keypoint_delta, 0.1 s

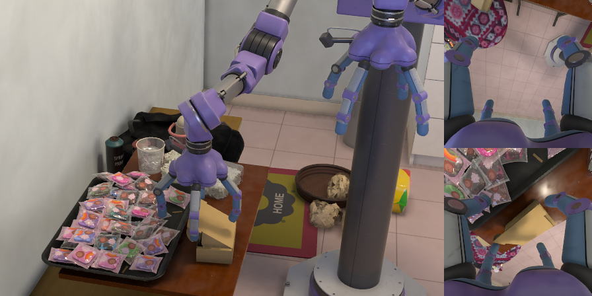R -29 1004 1448, 0 100 0, 100 0 -6, 149, tips 0 -84 179, 84 0 179, 0 84 179, -84 0 179. L 320 636 1296, 0 100 0, -73 0 69, 195, tips 0 110 179, 110 0 179, 0 -110 179, -110 0 179. Camera 1096, 1 49 87, 100 -3 0

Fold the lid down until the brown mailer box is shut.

R511480499495500478504500522t500498500i503500500m500502500r498500500 L500500500
